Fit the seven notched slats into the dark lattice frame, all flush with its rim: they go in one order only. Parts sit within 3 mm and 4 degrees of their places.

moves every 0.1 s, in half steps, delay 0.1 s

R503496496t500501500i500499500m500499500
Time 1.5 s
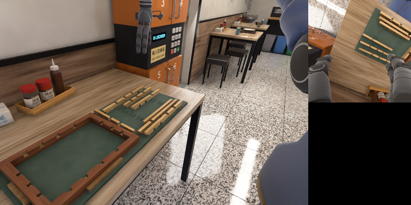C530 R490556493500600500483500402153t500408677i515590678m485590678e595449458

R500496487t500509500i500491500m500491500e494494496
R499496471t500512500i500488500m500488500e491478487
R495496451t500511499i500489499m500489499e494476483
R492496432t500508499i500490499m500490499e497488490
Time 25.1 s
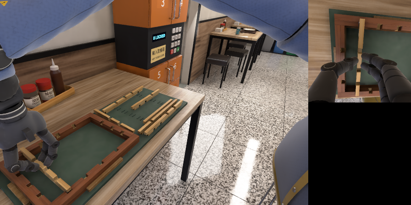C530 R420609342501600509555492583006t500485675i515513677m485513677e499476396

R506498495501500502500
R504500495
R503502496
R499506498499500498500
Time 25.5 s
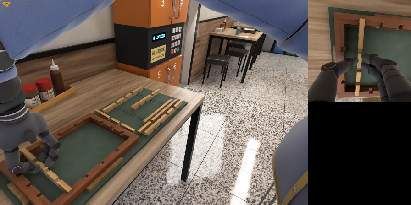C530 R420609341500600509555492583006t500485675i515513677m485513677e499476396

R496508500498500496500
R496508502498500496500
R498506501498500496500
R500504500
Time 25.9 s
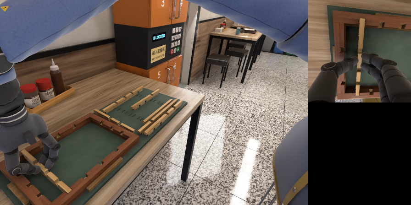C530 R420611341502600508555492583006t500485675i515513677m485513677e498478396

hold
hold
hold
Rt500513495i500489496m500489496
R499500498t500501500i500499500m500499500
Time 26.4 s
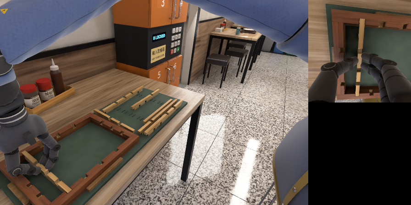C530 R420612341503600507555492583006t500485676i515513677m485513677e498479396

Rt500499500i500501500m500501500
R502498499t500498500i500503500m500502500
R502490499t500497499i500503499m500503499
R501480497t500495500i500506500m500506500
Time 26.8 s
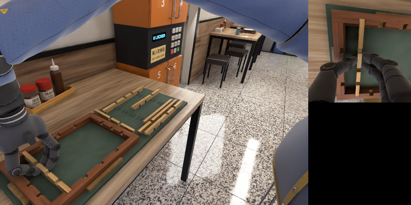C530 R420612342503600507555492583011t500482676i515516678m485516678e498479396

R501462497t500494500
R502450499500502500500t500496501
R507446510500514500500
R513456525500532500500
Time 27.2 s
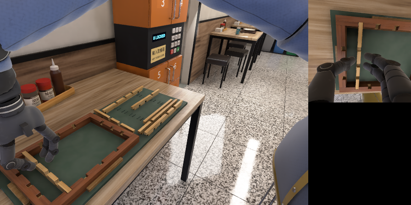C530 R420604342503600507556493582022t500477676i515521678m485521678e499475396

R521474545500554500500m500501500e515502546
R526488561499570498500
R530496568499578498500
R530498568500580500500e525524575
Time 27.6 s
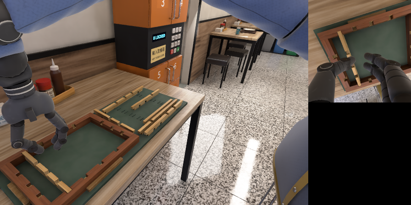C530 R424599352506600505585493553023t500476677i515522678m485522678e503474406

R530498568500582500500e530504563
R530496568500582500500e533504564
R530496568500582500500e534518572
R531498570500580500500
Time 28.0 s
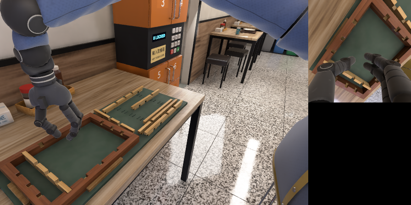C530 R430599367507600500600493497023t500476677i515522678m485522678e510475422

R531500570499582498500e539514568
R533498569499582498500e542502561
R532496567502580499500e543512563
R532496567500580500500e548528572
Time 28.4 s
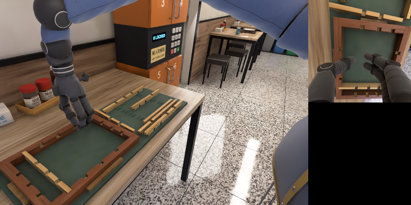C530 R436600382506600496581493442023t500476677i515522678m485522678e520477438

R530498568500582500500e551532573
R531498570500582500500e551534569
R532498567500580500500e552518559
R532498567500582500500e557498550
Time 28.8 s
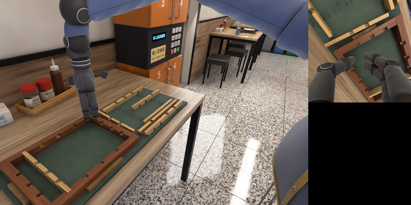C530 R442599397503600493534492406023t500476677i515522678m485522678e531483453

R532496567500580500500e555500546
R530496568500580500500e556518552
R530498568500582500500e556526552
R530498568500582500500
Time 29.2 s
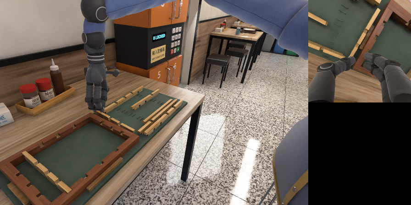C530 R448599412498600492476492403023t500476677i515522678m485522678e543483464

R531496565502582499500
R531496565502580499500e550518537
R531498565500580500500e549492527
R530496568501582502500e548492525
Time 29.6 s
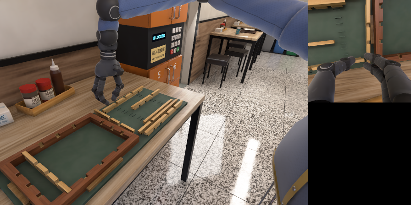C530 R454599426494600495426492433023t500476677i515522678m485522678e555488474

R530496568503582501500e548506527
R532500567502582499500e543518527
R532498567500580500500e540508522
R531496565500580500500e536490513
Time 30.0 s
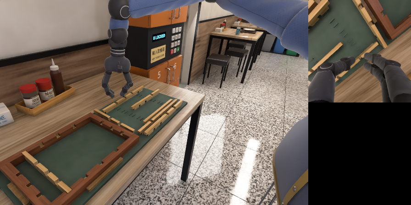C530 R460600441492600499401492486023t500476677i515522678m485522678e565487479

R528496564502576499500e533492512
R527496562502568499500e530508514
R524502555502554499500e526516516
R521506545502540499500e523518515
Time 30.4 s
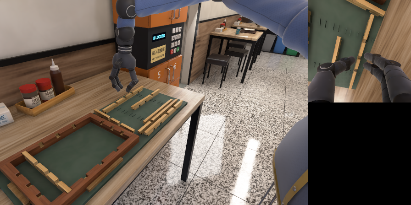C530 R466599455493600503408492537023t500476677i515522678m485522678e573486482

R514506531500524500500e514516511
R509508518500512500500e507510505
R505506506e502510504
R502506499e499510503
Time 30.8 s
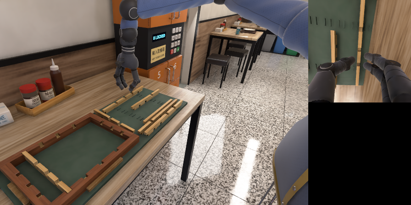C530 R469602462493600504415492552023t500476677i515522678m485522678e577489485

hold
hold
hold
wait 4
R502504499
